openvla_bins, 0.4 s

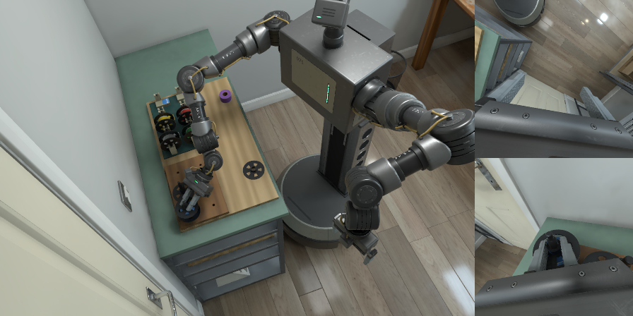R -199 184 1570, -51 85 15, -73 -52 44, 26. L 324 247 1149, 12 53 84, 60 64 -48, 110. Base. Camera 1500, -12 -53 -84

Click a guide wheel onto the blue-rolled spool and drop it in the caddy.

112 81 99 122 175 136 33 128 128 128 128 128 128 255 128 128 128
